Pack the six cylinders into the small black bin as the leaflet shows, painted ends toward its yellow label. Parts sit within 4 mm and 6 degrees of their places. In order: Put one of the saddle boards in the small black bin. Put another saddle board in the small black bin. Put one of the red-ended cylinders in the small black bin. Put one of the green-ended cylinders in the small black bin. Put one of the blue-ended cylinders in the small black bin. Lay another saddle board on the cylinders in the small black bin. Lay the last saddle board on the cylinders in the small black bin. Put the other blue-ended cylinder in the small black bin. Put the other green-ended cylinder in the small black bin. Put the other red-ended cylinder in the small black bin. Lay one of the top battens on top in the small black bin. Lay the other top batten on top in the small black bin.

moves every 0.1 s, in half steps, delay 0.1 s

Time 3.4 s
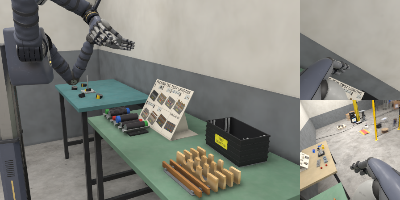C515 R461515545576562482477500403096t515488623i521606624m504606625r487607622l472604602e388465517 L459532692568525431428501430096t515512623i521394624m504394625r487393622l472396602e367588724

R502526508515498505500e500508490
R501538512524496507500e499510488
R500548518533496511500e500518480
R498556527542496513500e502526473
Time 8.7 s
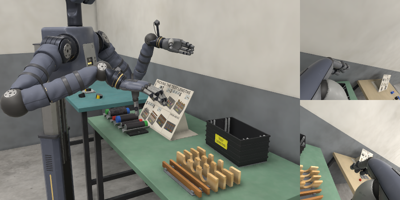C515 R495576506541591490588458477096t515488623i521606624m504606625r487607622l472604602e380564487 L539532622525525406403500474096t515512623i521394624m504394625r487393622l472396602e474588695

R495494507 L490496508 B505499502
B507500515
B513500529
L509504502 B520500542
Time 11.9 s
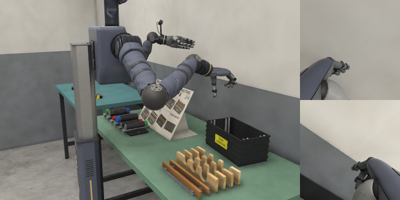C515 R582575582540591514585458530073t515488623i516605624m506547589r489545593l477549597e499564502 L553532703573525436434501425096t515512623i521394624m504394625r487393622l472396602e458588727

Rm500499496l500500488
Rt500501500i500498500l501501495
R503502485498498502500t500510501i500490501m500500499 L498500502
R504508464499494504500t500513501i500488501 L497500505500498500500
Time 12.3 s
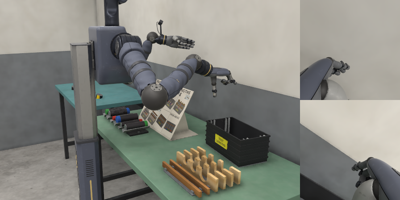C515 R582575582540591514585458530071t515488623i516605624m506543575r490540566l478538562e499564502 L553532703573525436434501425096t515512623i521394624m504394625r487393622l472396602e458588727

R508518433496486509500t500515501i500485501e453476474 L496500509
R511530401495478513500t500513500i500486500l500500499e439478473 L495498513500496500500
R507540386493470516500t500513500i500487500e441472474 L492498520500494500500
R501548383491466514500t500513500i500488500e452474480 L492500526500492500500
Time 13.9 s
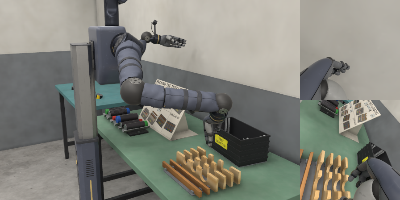C515 R552618526500600504490496599022t515521624i515572625m506544574r490540566l479539560e482557495 L545532727585524453452501412096t515512623i521394624m504394625r487393622l472396602e447588731

R472560492496450499500 L493500514500496500500
R482554494496468499500 L494500510
R491540498498484500500 L497500505
R498526500e511508506
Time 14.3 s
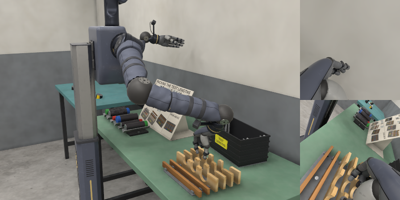C515 R546631524500600500455500590022t515521624i515572625m506544574r490540566l479539560e487558496 L543532731587524456455501411096t515512623i521394624m504394625r487393622l472396602e445588732

R500512502e506500501
hold
R498500500
hold
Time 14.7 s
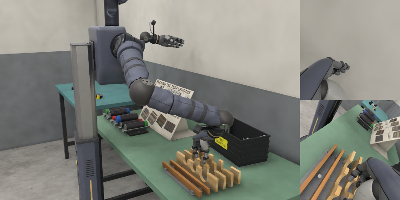C515 R546634524500600500453500588022t515521624i515572625m506544574r490540566l479539560e488558496 L543532731587524456455501411096t515512623i521394624m504394625r487393622l472396602e445589732

hold
R497508497
R492518493
R492534493498500500500
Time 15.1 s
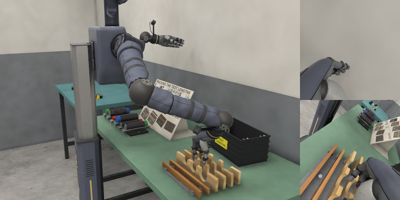C515 R545636523500600500453500588022t515521624i515572625m506544574r490540566l479539560e488559496 L543532731587524456455501411096t515512623i521394624m504394625r487393622l472396602e445589732

R497550497
R502546500
R500534502
R500518500
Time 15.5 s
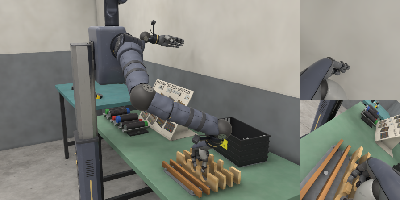C515 R545644523500600500453500589022t515521624i515572625m506544574r490540566l479539560e489564499 L543532731587524456455501411096t515512623i521394624m504394625r487393622l472396602e445589732

hold
hold
Rt500502500i500498500
R500500500t500510500i500490500
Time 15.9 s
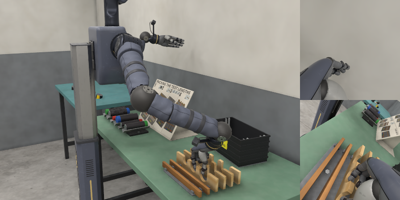C515 R544646523500600500453500588022t515521624i515572625m506544574r490540566l479539560e489565500 L543532731587524456455501411096t515512623i521394624m504394625r487393622l472396602e445589732

Rt500512500i501488500
Rt500512500i501488500
Rt500501499i500498499
Rt501507497i501492497m500500497r500500498l500501498
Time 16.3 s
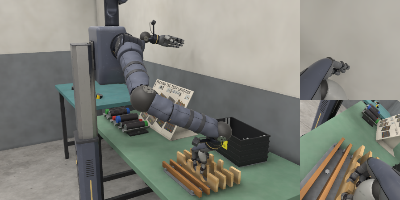C515 R544646523500600500453500588010t515529625i515565627m506544574r490540566l479539560e489565500 L543532731587524456455501411096t515512623i521394624m504394625r487393622l472396602e445589732

Rt501513495i502487495r500500497l501500497
Rm500500497r500500497l501500497
Rt501516495i502485495m500500497r500500497l501501497
Rm500500497r500500497l501501498
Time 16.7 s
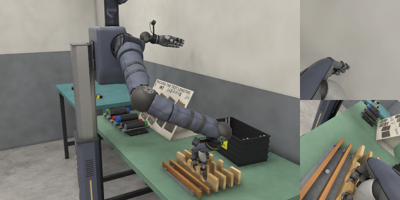C515 R544646523500600500453500588009t515529624i515564625m506544571r490540563l479539557e489565500 L543532731587524456455501411096t515512623i521394624m504394625r487393622l472396602e445589732

Rt501515496m500500497r500500497l500500498
Rm500500497r500500497l500500498
R500492500
R500480500m500500497r500501497l500501498
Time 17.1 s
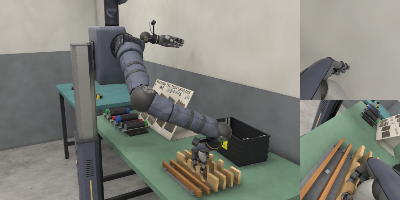C515 R544646523500600500453500588009t515529624i515563625m506544567r490540560l479540554e489565500 L543532731587524456455501411096t515512623i521394624m504394625r487393622l472396602e445589732

R500460500
R500438500m500500497l500501498
R503418503
R506408509m500501498r500501499l500501499
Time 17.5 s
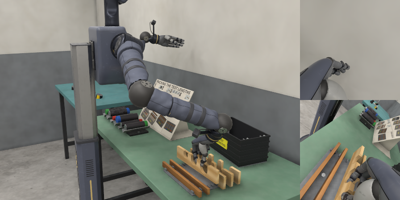C515 R545633523500600499453501589009t515529624i515564625m506544564r490541557l478541552e487557496 L543532731587524456455501411096t515512623i521394624m504394625r487393622l472396602e445589732

R520406526500502500500e507456486
R537406545e525458492
R547422555500504500500r499501499e543462499
R550444559500504500500
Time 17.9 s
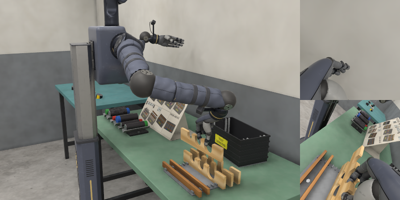C515 R550616529501600499454501589010t515529624i515564625m506545563r490542556l478542551e490550494 L543532731587524456455501411096t515512623i521394624m504394625r487393622l472396602e445588732

R550456559498504498500
R545468554498504498500e545504517
R542482550
R542492552502504498500
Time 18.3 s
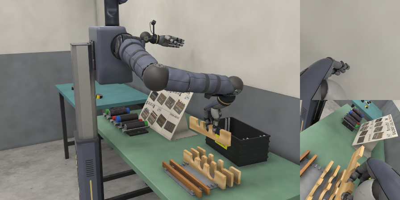C515 R560608541501600497457503590010t515529624i515564625m506545563r490542556l478542551e500545496 L543532731587524456455501411096t515512623i521394624m504394625r487393622l472396602e445588732

R547494555500504498500
R558498569498504498500
R571502587498504498500
R576504594498506498500
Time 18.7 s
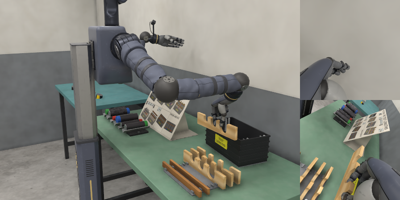C515 R571607555501600496460504591010t515529624i515564625m506545563r490542556l478542551e510558505 L543532731587524456455501411096t515512623i521394624m504394625r487393622l472396602e445588732

R576502592498506498500
R567502581497504497500
R554504566497504497500
R534504544
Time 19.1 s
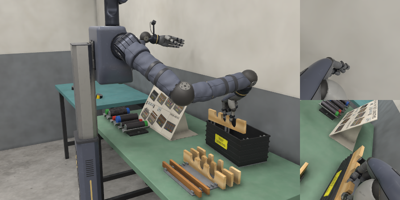C515 R588608575502600493463507593010t515529624i515564625m506545563r490542556l478542551e528567526 L543532731587524456455501411096t515512623i521394624m504394625r487393622l472396602e445588732

R520502524
R508502508
hold
hold
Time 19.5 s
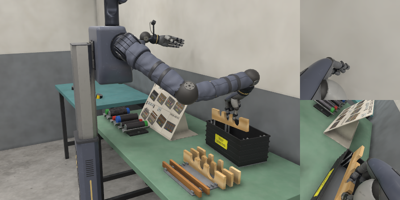C515 R591609578502600493464507593010t515530624i515564625m506545563r490542556l478542551e531568530 L543532731587524456455501411096t515512623i521394624m504394625r487393622l472396602e445588732

hold
R500500500502502500500
R500504498
R500508498502504500500
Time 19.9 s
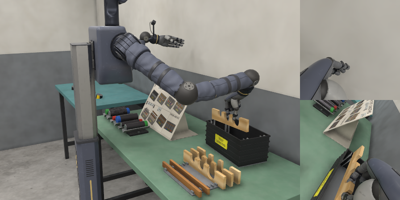C515 R591609578503600494465507593010t515529624i515564625m506545563r490542556l478542551e531568530 L543532731587524456455501411096t515512623i521394624m504394625r487393622l472396602e445588732

R500512498
R500512498
R498512500
R498512502
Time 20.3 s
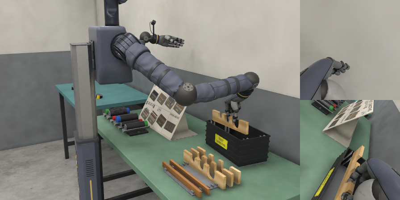C515 R591612577503600495466506594010t515529624i515564625m506545563r490542556l478542551e530569529 L543532731587524456455501411096t515512623i521394624m504394625r487393622l472396602e445588732

R497510507
R496506509502500502500
R497506505504500501500
R500508500504500501500
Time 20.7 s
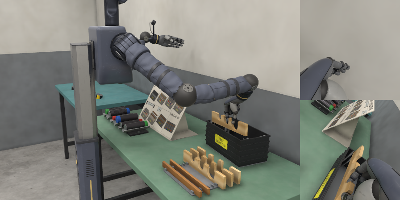C515 R590614579502600495466505594010t515529624i515563625m506545563r490542556l478542551e529570530 L543532731587524456455501411096t515512623i521394624m504394625r487393622l472396602e445588732

R500510498507500503500
R502508498507500503500
R502508498506500501500
R500508498504500501500
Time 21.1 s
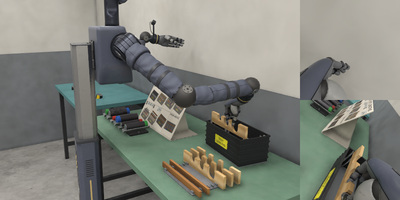C515 R591616578501600500466500594010t515529624i515563625m506545563r490542556l478542551e529571530 L543532731586524456455501411096t515512623i521394624m504394625r487393622l472396602e445588732

R499512496502500502500
R501512496
R502508498
hold
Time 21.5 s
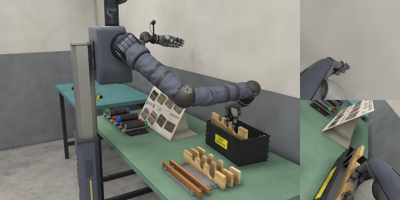C515 R591618577500600501466499594010t515529624i515563625m506545563r490542556l478542551e529571531 L543532731587524456455501411096t515512623i521394624m504394625r487393622l472396602e445588732

R500500500
hold
R500502500
R500510500500498500500
R498522500
R498542500
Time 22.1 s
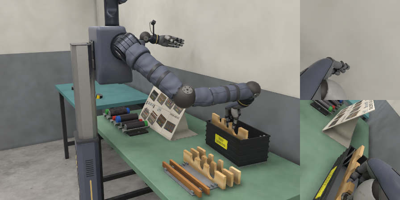C515 R591619577500600501465499594010t515529624i515563625m506545563r490542556l478542551e529572531 L543532731587524456455501411096t515512623i521394624m504394625r487393622l472396602e445588732

R500562498t502516496i502486496r500501500
R500570498
R500570500
R500568500
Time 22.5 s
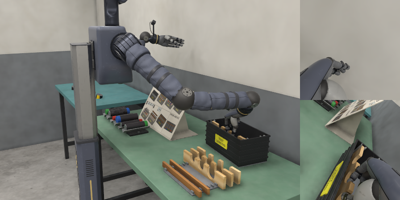C515 R591633577500600501465499594009t515530624i515564625m506545563r490543556l478542551e528576536 L543532731587524456455501411096t515512623i521394624m504394625r487393622l472396602e445588732

R500564500
R498550500
R498532500
R500516500
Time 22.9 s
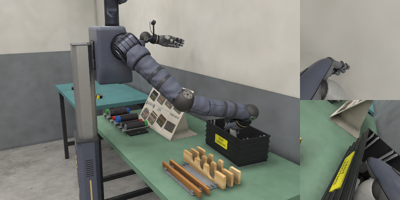C515 R591645577500600501465499594009t515530624i515564626m506545563r490543556l478542551e529578540 L543532731587524456455501411096t515512623i521394624m504394625r487393622l472396602e445588732

R500504498500500500500
hold
hold
Rt502511497i502488496 L500500500
R500498498t501504499i501496499
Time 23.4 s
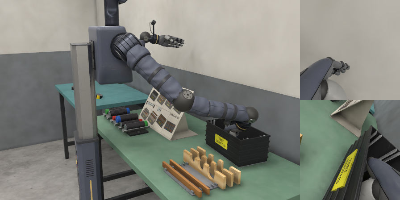C515 R591647577500600502465498594009t515530624i515565625m506545563r490543556l478542551e529578541 L543532731587524456455501411096t515512623i521394624m504394625r487393622l472396602e445588732

Rt500499500i500501500
R500498500t500498500i500502500
Rt500497500i500503500
Rt500496500i500504500
Rt500495500i500504500m500499505r500498503l501498502
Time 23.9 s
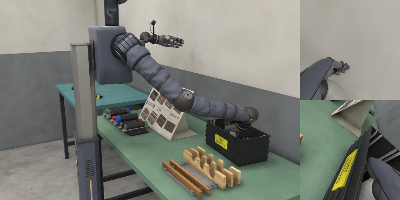C515 R591646577500600501465499594015t515527624i515569626m506545563r490543556l478542551e529578541 L543532731587524456455501411096t515512623i521394624m504394625r487393622l472396602e445588732

Rm500500506r500497504l500499503
R500498500i500501500m500500506r500499505l501498506
R500486500m500500506r500499503l500499504
R500468500m500499504r500500502
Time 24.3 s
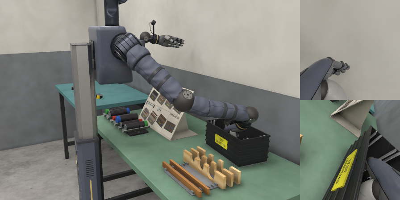C515 R591645577500600501465499594019t515523624i515571626m506544570r490541561l478540556e529578540 L543532731587524456455501411096t515512623i521394624m504394625r487393622l472396602e445588732

R500438500m500499504r500500502l500500502
R500414500m500500502r500500502
R500396498m500500502r500500502e502470461
R498390498500502500500t500498500i500501500r500500502l501500502
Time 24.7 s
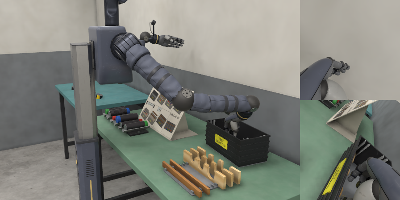C515 R591631577500600501465499594019t515523624i515571626m506543573r490541563l478539558e528576536 L543532731587524456455501411096t515512623i521394624m504394625r487393622l472396602e445588732

R496406493500510500500r500500502
R495432485500522500500r500500502
R492466471500538498500
R489494459499552496500
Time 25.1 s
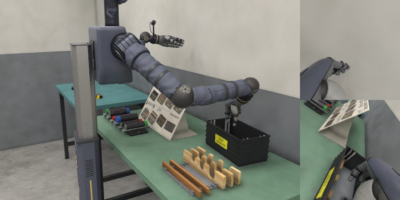C515 R590613575501600501476500597021t514522624i515572626m506543574r490540566l479539560e527570527 L543532731586524456455501411096t515512623i521394624m504394625r487393622l472396602e445588732

R485510452501562496500
R485514450503566493500
R485514452505566493500
R485514452507566492500
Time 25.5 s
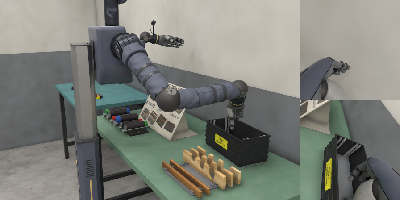C515 R587615565505600500522499598021t515522624i515572626m506543574r490540566l479539560e512569512 L543532731586524456454501411096t515512623i521394624m504394625r487393622l472396602e445588732

R485514452510564492500
R485514450512564491500
R483514451513564495500
R483516451516564497500
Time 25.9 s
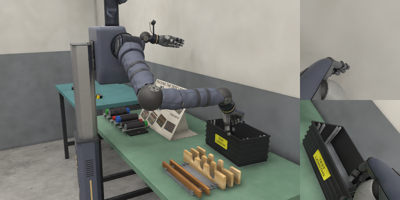C515 R584618555512599504565490576021t515522624i515572626m506543574r490540566l479539560e495565501 L543532731586524456455501411096t515512623i521394624m504394625r487393622l472396602e445588732

R485516450518564498500
R485516450518564500500e423556521
R485516450518564500500
R483518451520564500500
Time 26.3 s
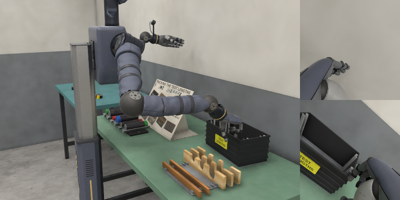C515 R581621544517598511591481536021t515522624i515572626m506543574r490540566l479539560e479570501 L543532731586524456455501411096t515512623i521394624m504394625r487393622l472396602e445588732

R483518451520564500500
R483518451520564500500
R485518452520564500500
R486518454519564502500
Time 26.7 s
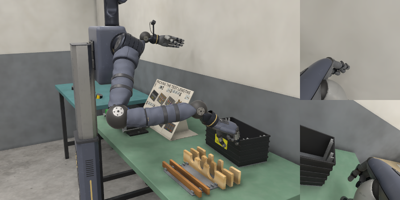C515 R578624533524596516597478487021t515522624i515572626m506543574r490540566l479539560e465586514 L543532731587524456455501411096t515512623i521394624m504394625r487393622l472396602e445588732

R486518454519564504500
R486518456520564506500
R486518456518564508500
R487518458518564508500
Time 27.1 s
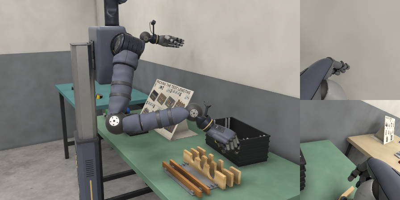C515 R575627521531594517576487436021t515522624i515572626m506543574r490540566l479539560e462601536 L543532731587524456455501411096t515512623i521394624m504394625r487393622l472396602e445588732

R487518458516566507500
R487518460512566508500e543526564
R490516463510560506500e538514533
R493516469508552507500e534506517
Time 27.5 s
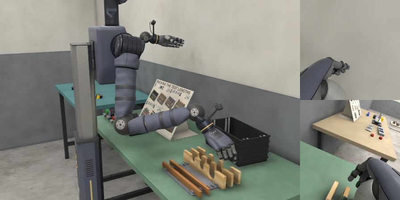C515 R572630512534593512543496410021t515522624i515572626m506543574r490540566l479539560e467606547 L543532731587524456455501411096t515512623i521394624m504394625r487393622l472396602e445588732

R495516479505536505500e528504514
R498512490503520503500
R500508498500510502500
R502504500
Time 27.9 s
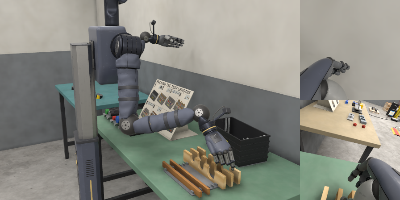C515 R571633507534594507521500402021t515522624i515572626m506543574r490540566l479539560e472607550 L543532731587524456455501411096t515512623i521394624m504394625r487393622l472396602e445588732

hold
hold
hold
B497500505
B487500518
